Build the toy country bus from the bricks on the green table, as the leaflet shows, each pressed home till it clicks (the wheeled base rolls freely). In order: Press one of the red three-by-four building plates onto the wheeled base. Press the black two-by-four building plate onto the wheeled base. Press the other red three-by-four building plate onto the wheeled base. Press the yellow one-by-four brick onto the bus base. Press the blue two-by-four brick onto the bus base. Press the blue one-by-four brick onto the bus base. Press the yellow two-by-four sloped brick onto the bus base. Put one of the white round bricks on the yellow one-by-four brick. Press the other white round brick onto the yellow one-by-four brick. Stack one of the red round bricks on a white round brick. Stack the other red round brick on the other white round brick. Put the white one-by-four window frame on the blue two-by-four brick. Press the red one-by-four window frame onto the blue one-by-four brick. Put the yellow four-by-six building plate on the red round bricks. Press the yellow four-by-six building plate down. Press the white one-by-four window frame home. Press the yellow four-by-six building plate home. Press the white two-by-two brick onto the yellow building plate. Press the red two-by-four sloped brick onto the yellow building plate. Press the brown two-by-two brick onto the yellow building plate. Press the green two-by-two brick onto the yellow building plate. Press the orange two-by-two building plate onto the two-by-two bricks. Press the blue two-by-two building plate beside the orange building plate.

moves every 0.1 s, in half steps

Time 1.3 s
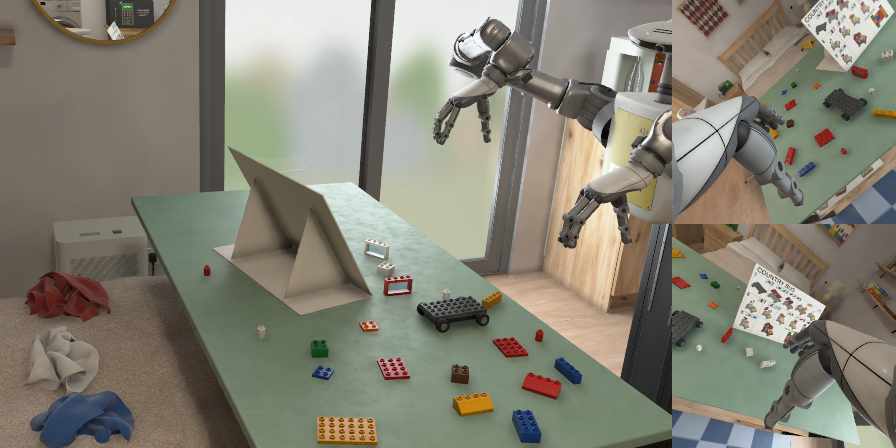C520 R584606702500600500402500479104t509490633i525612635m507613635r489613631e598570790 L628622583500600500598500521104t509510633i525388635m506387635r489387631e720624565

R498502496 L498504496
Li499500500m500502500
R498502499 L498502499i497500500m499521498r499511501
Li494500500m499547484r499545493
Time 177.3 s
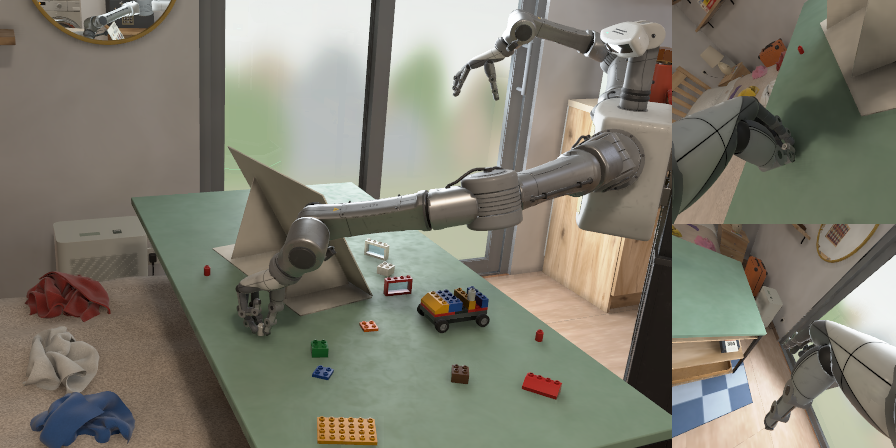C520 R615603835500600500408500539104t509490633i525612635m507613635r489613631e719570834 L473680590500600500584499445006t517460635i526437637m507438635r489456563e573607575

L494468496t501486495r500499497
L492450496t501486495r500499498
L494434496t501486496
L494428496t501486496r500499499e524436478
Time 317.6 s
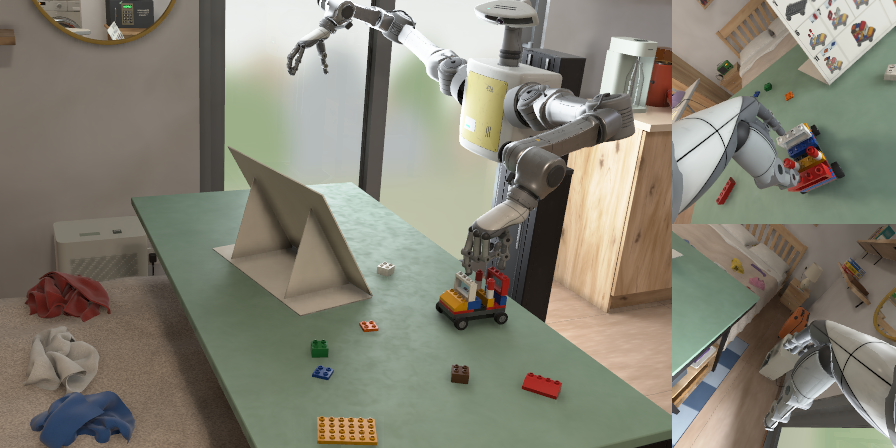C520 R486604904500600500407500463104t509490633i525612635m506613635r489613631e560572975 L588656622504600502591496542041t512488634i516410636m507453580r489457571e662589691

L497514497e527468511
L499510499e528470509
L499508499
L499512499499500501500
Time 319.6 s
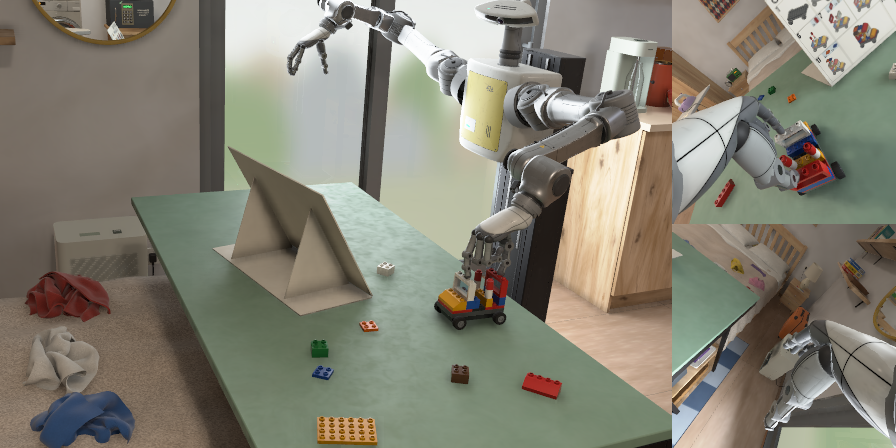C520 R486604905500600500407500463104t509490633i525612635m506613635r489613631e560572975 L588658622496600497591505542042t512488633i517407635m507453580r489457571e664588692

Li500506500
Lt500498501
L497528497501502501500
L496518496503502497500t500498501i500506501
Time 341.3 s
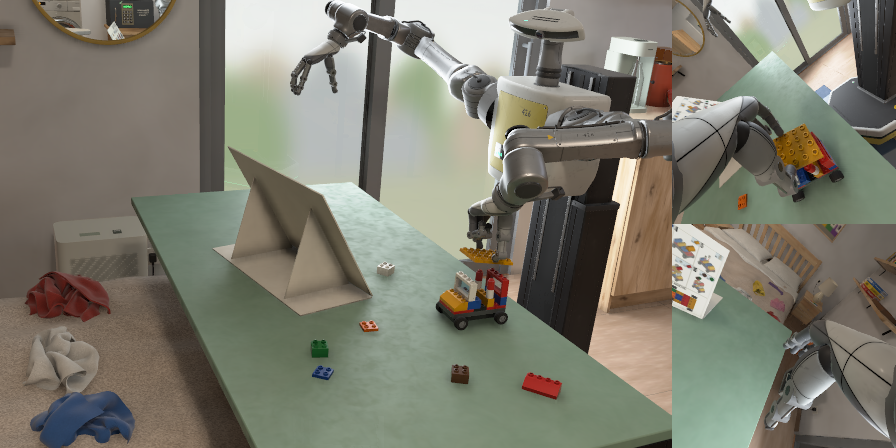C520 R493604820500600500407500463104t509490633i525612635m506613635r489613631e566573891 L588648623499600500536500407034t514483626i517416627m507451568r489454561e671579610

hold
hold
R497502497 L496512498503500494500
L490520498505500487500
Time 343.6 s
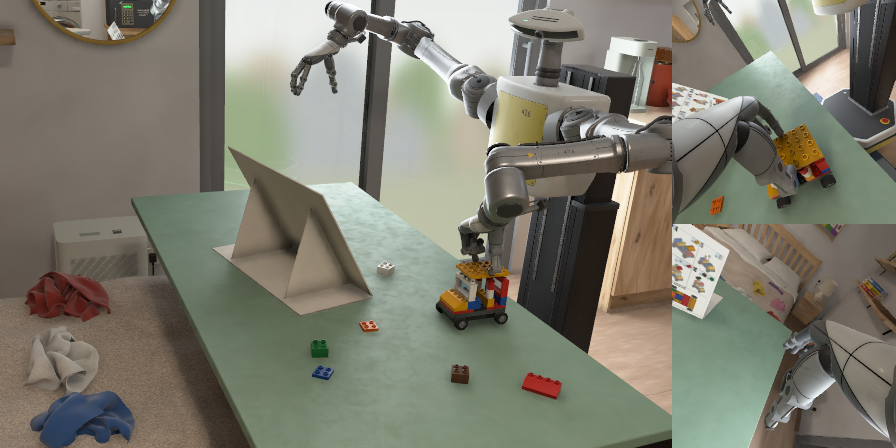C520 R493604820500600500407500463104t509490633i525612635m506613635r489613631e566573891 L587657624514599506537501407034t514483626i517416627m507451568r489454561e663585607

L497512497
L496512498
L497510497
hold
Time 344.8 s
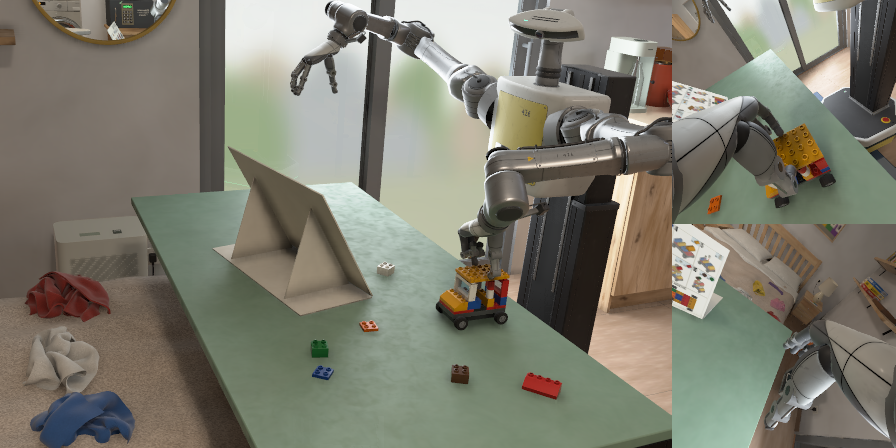C520 R493604819500600500407500463104t509490633i525612635m506613635r489613631e566573891 L587659624514599506538500407034t514484626i517416627m507451568r489454561e662585607

hold
hold
hold
hold
hold
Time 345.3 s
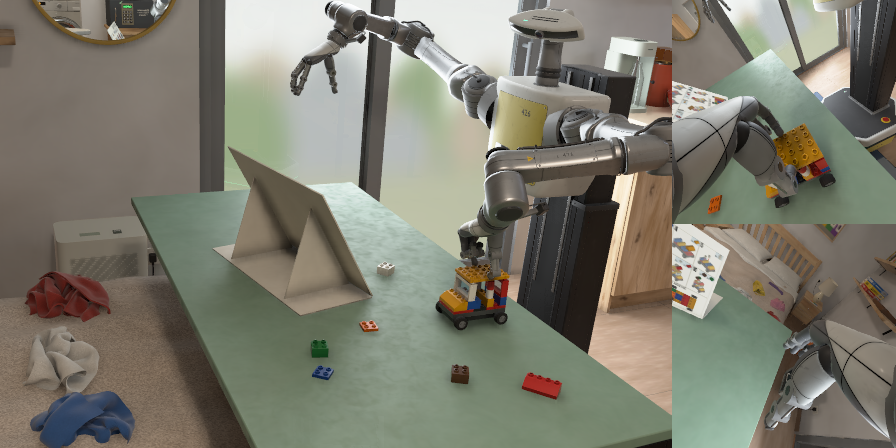C520 R493604820500600500407500463104t509490633i525612635m506613635r489613631e566573891 L587659624514599506537500407034t514484626i517416627m507451568r489454561e662585607

L499500499
L499492499
L497490497
L497496497
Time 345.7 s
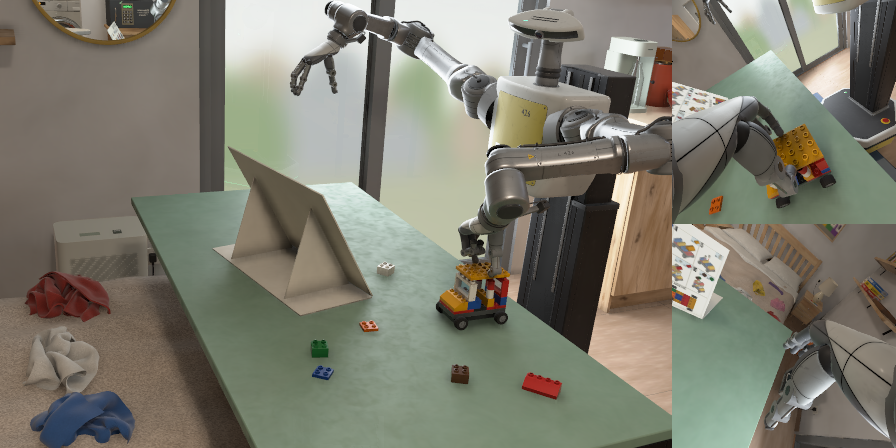C520 R493604819500600500407500463104t509490633i525612635m506613635r489613631e566573891 L587657624514599506537501407034t514484626i517416627m507451568r489454561e663585607

hold
hold
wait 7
L497506497
L497508497500502500500
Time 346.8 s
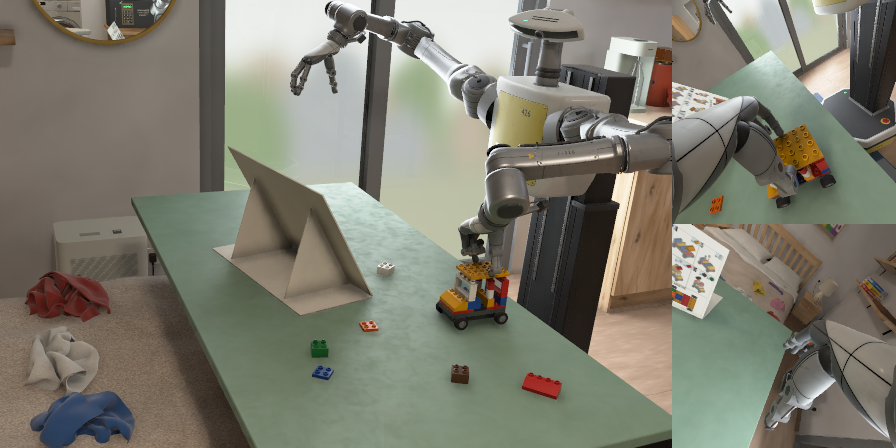C520 R493604820500600500407500463104t509490633i525612635m506613635r489613631e566573891 L588657624514599506537501407034t514484626i517416627m507451568r489454561e663585607

L496510498
L496510498
L499508499
L497506497
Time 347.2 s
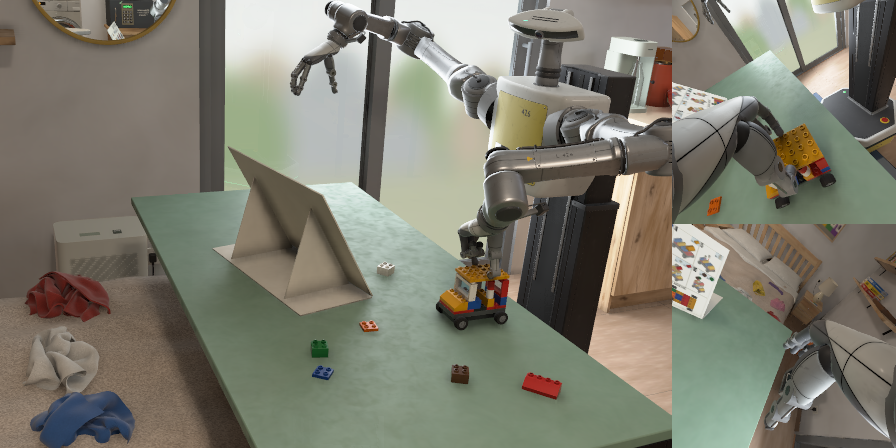C520 R493604819500600500407500463104t509490633i525612635m506613635r489613631e566573891 L587658624514599506537501407034t514484626i517416627m507451568r489454561e662585607

L499506496
hold
hold
L496504498
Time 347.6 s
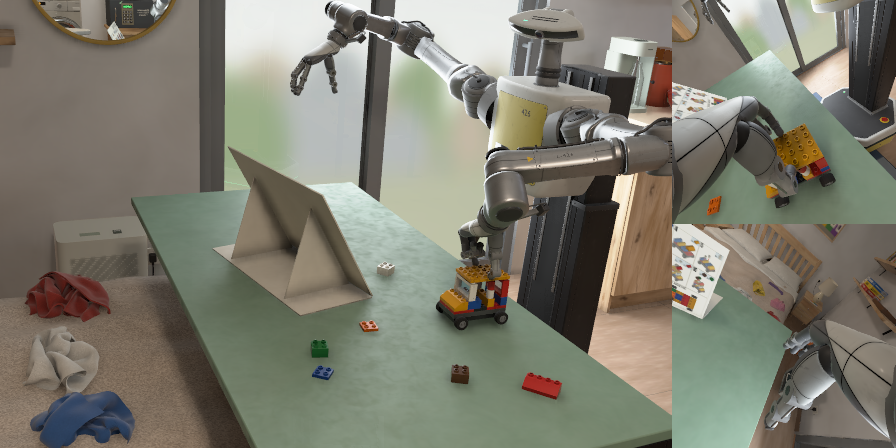C520 R493604820500600500407500463104t509490633i525612635m506613635r489613631e566573891 L588659624514599506537501407034t514484626i517416627m507451568r489454561e662585607

L496506501
hold
hold
L497508497
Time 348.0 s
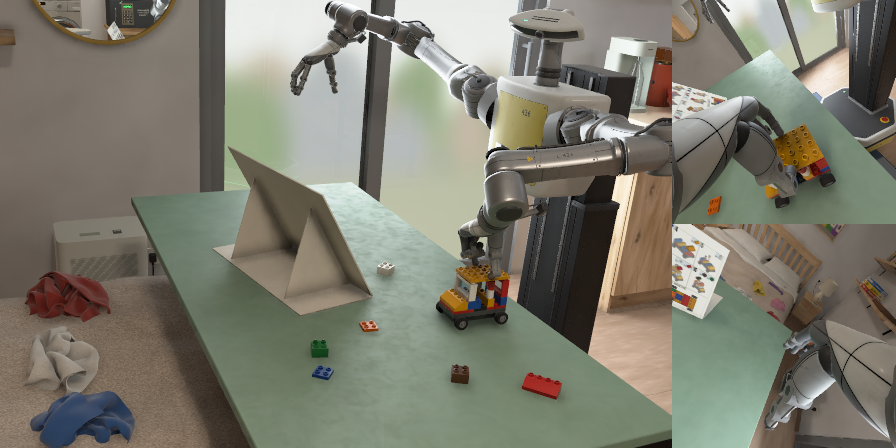C520 R493604819500600500407500463104t509490633i525612635m506613635r489613631e566573891 L588659624514599506537500407034t514484626i517416627m507451568r489454561e662585607

hold
hold
hold
hold
hold
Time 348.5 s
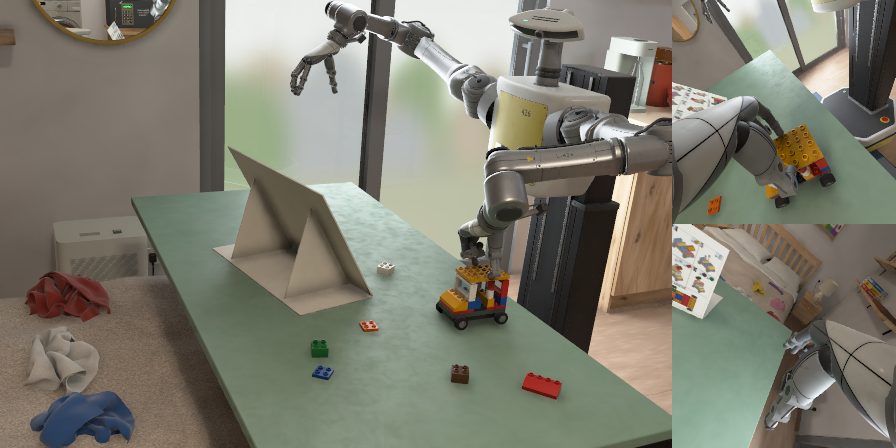C520 R493604820500600500407500463104t509490633i525612635m506613635r489613631e566573891 L587659624514599506537500407034t514484626i517416627m507451568r489454561e662586607

L497514497t505476494i502522493
L497522497t505475494i502523493
L499530499
L499536499t502475495i503523493
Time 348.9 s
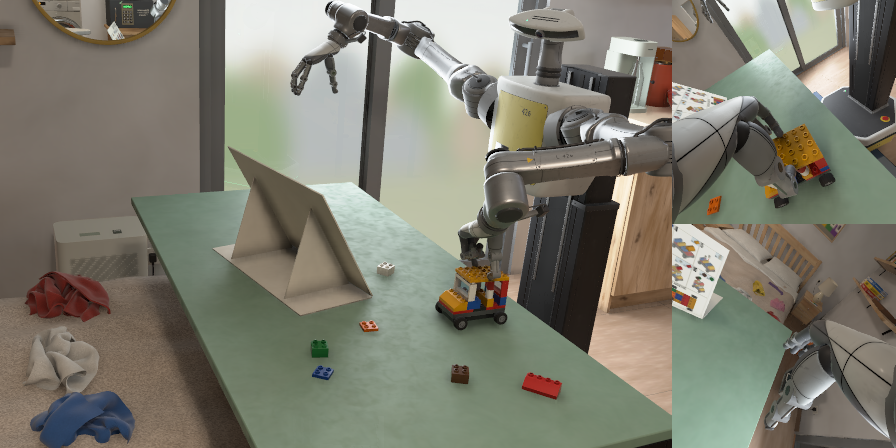C520 R493604820500600500407500463104t509490633i525612635m506613635r489613631e566573891 L587659624513599505537500407034t514484625i516418626m507451568r489454561e662586607

L499540499t502475495
L497540500t502474494i504520491
L499540499t503472492
Lt503471493
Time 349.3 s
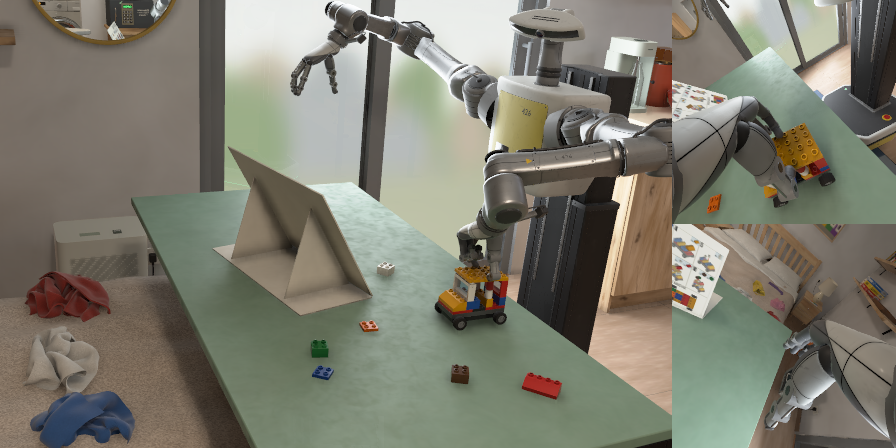C520 R493604820500600500407500463104t509490633i525612635m506613635r489613631e566573891 L587660624513599505538499407033t514486621i518423621m507451568r489454561e662586607

Lt503472495i503517495
L503532497t503471495
L501522499t502471495
L501512499t503471495i503518495
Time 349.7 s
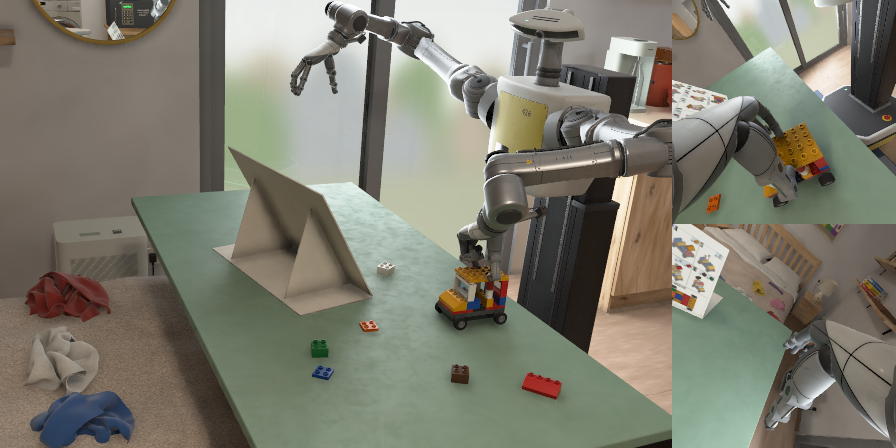C520 R493604820500600500407500463104t509490633i525612635m506613635r489613631e566573891 L587660624513599505538500407032t514485622i518422621m507451568r489454561e662586607

L500506497t503471495
L499502499501502499500t503472494
Lt502472494i502520494
Lt502473493
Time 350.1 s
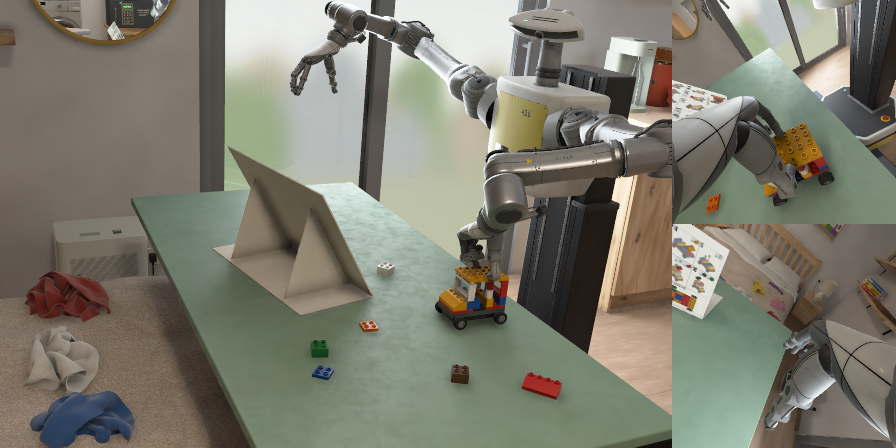C520 R493604819500600500407500463104t509490633i525612635m506613635r489613631e566573891 L587660624514599505537500407031t514483623i518421622m507451568r489454561e662586607

Lt502473493
L499504499t502473493
Lt502473493
Lt502473493
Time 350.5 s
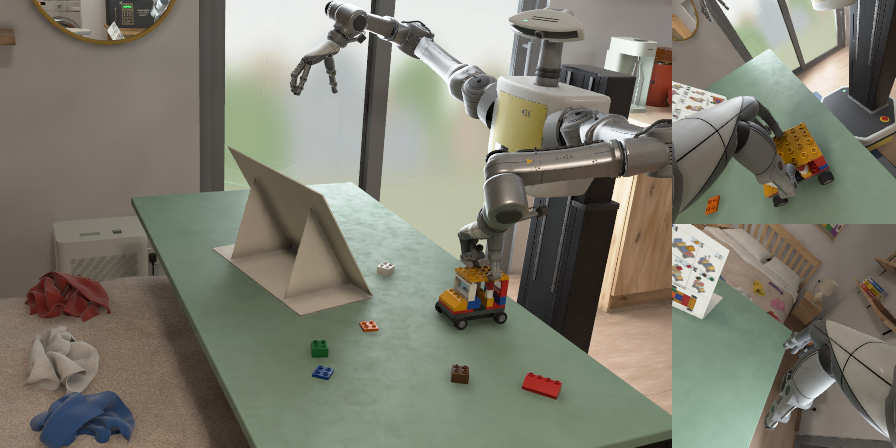C520 R493604819500600500407500463104t509490633i525612635m506613635r489613631e566573891 L588660624514599505537500407031t514483623i517421623m507451568r489454561e662586607

Lt502473493
Lt502473493
Lt502473493
L496504498t502476496i503518496m500501501r500500501
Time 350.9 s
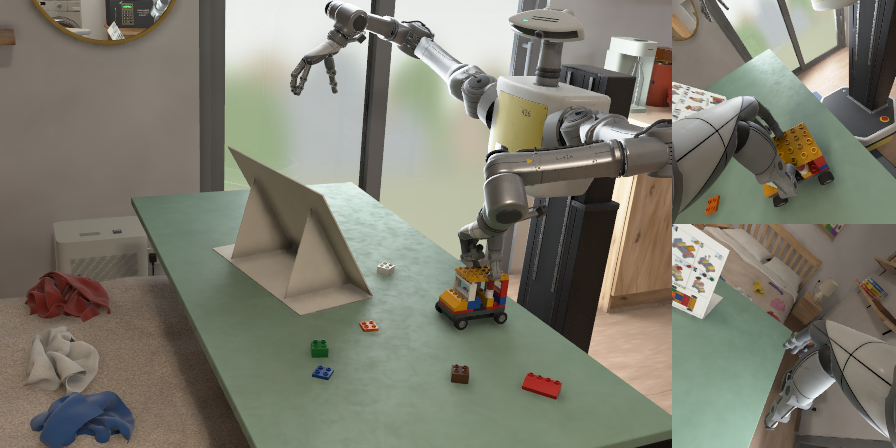C520 R493604820500600500407500463104t509490633i525612635m506613635r489613631e566573891 L588660624514599505537500407031t514483623i517421623m507451568r489454561e662586607

L496502498t500488505i501505506m500501505r500502505
Lt497506510i499489512m500500508r500502508
Lt497511508i499484510m500501511r500500507
Lt497514504i499481507r500501506
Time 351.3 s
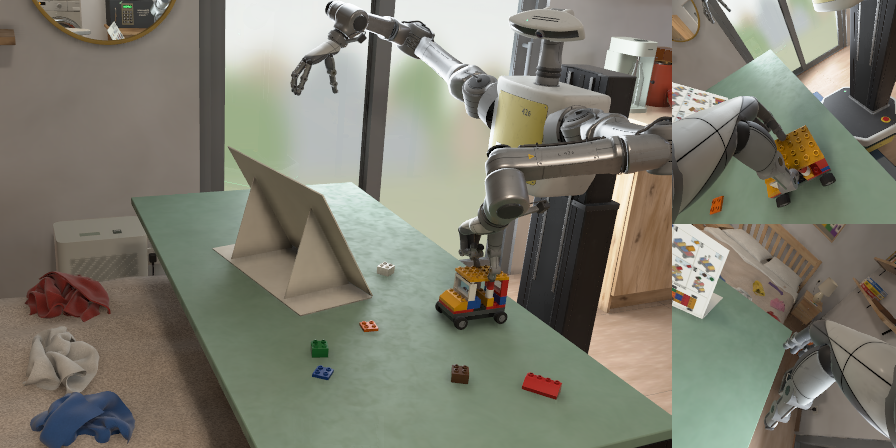C520 R493604820500600500407500463104t509490633i525612635m506613635r489613631e566573891 L587657624513599505537500407033t512487633i517423632m507452577r489456568e663585607

L497520497t498509501i500476504
L497522497t499503500i500475502
L500524497t500498500i500476500
L502520496
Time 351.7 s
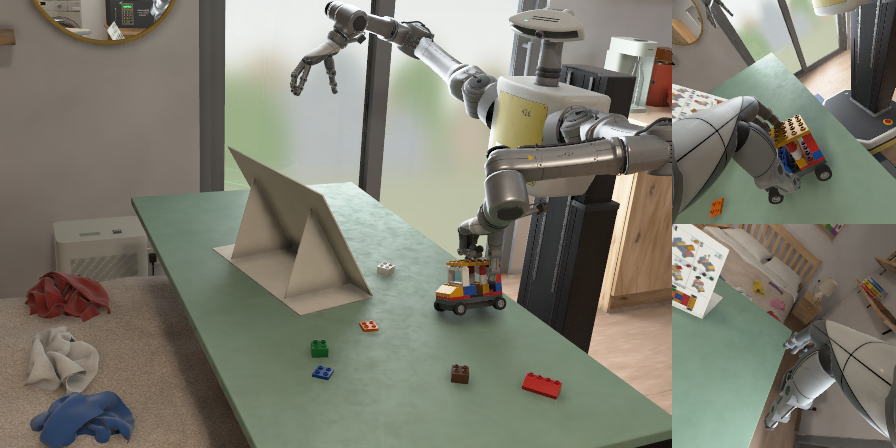C520 R493604820500600500407500463104t509490633i525612635m506613635r489613631e566573891 L587658624512599508537503407057t511494634i517388634m507453581r489457572e662586607

L500510494i500504501
L500496494i500511502
L502478496i500514502
L500478497i500513501
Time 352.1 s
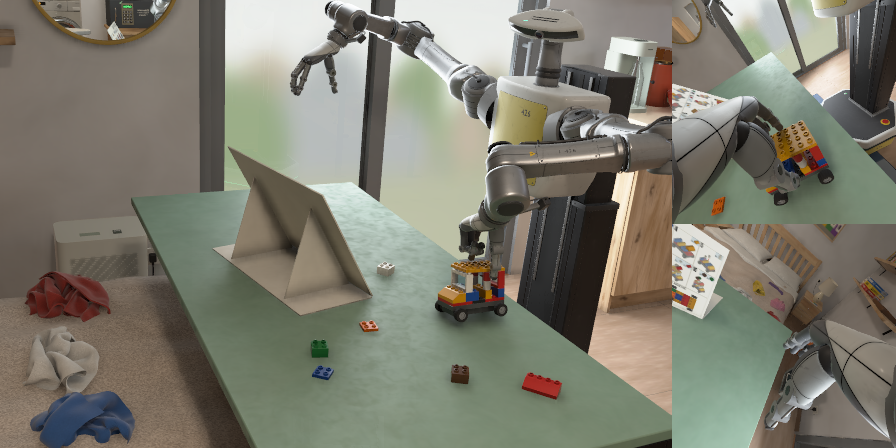C520 R493604819500600500407500463104t509490633i525612635m506613635r489613631e566573891 L588654624513599506537501407050t512493634i517400635m507453581r489457572e663585607

L496488498i500508500
hold
L497502497
hold
Le528470510
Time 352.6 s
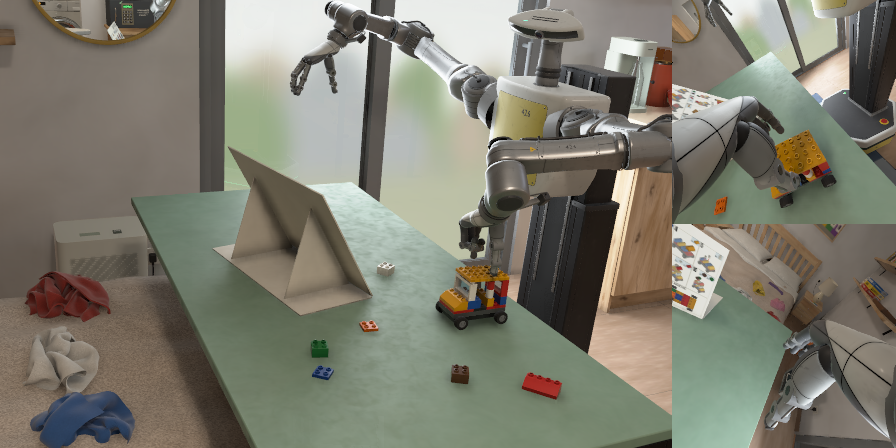C520 R493604819500600500407500463104t509490633i525612635m506613635r489613631e566573891 L587653624514599506537500407047t512493634i517405635m507453581r489457572e663584607

Le526462511
Le525458512
Le525460512
Le526466511
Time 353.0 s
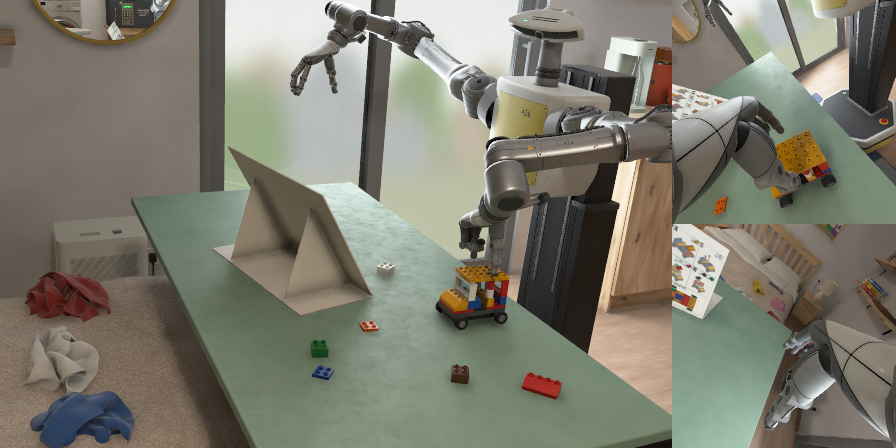C520 R493604820500600500407500463104t509490633i525612635m506613635r489613631e566573891 L587653624514599506537500407047t512493634i517405635m507453581r489457572e661579608

Le526466511
Le525464512
Le525466512
Le525466512
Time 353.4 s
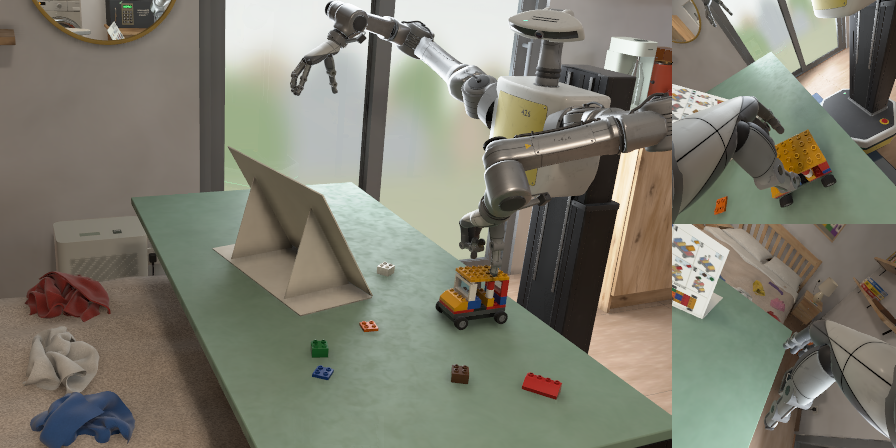C520 R493604820500600500407500463104t509490633i525612635m506613635r489613631e566573891 L587653624514599506537500407047t512493634i517405635m507453581r489457572e659573610

hold
Le532482508
hold
hold
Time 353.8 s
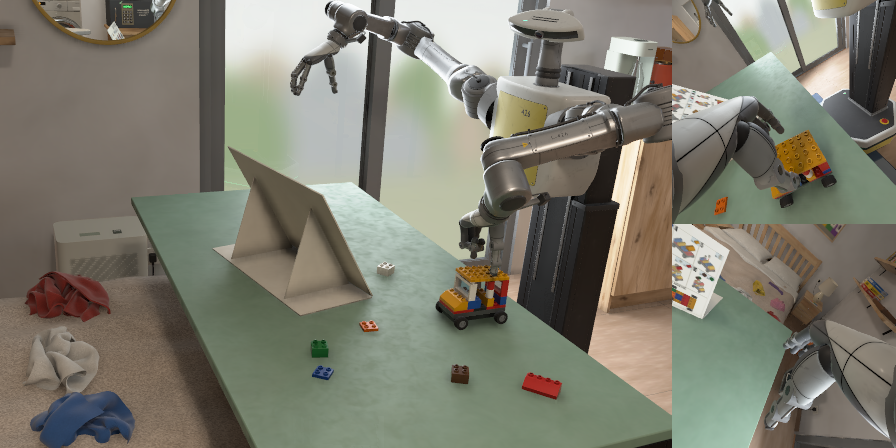C520 R493604820500600500407500463104t509490633i525612635m506613635r489613631e566573891 L587653624513599506537500407047t512493634i517405635m507453581r489457572e657570611

hold
hold
L497498497500508500500
L497490497500516500500
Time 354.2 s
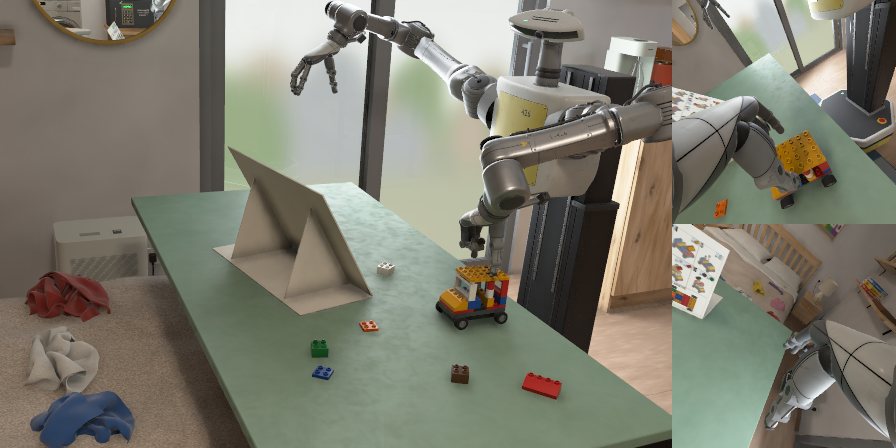C520 R493604819500600500407500463104t509490633i525612635m506613635r489613631e566573891 L587653624514599505533500406047t512493634i517405635m507453581r489457572e657570611

L497484497499524501500
L497478497500532503500
L497476500500536503500
L497476500500536503500
